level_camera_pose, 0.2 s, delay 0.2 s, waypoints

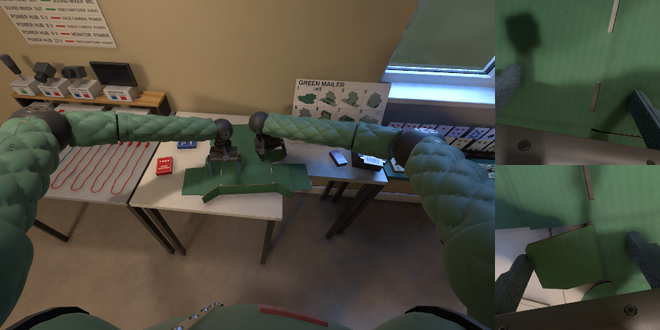R 121 721 653, 35 94 2, -94 35 -3, 97. L -98 737 575, 0 98 -20, -100 0 -1, 110. Base. Head 0 50. Camera 754, 0 77 64, 100 0 0
R530680413535594502406535497097 L475684394500598480400500499110 B500500500 E500500

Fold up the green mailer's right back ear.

R528681413553585503415553497087 L476686393500598480400500500110 B500501500
